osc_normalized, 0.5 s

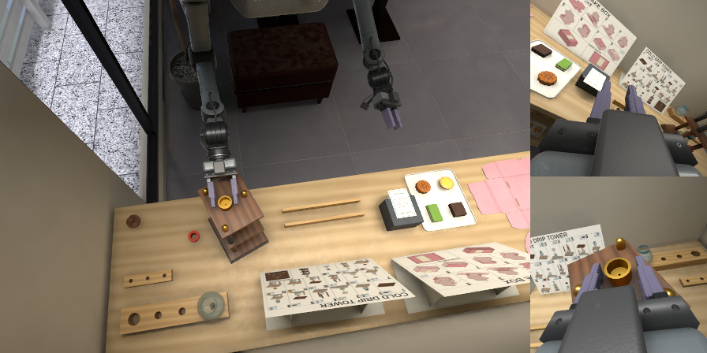R 579 -250 337, 96 0 -30, 0 -100 0, 54. L 341 383 251, 99 2 -13, 7 -89 45, 26. Base. Camera 901 -183 1164, -42 7 -90, 15 99 0

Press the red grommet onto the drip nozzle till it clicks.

[0.000, 0.001, 0.358, 0.000, 0.000, 0.000, -0.16, 0.000, 0.000, 0.000, 0.000, 0.000, 0.000, 0.45, 0.000, 0.000, 0.000]
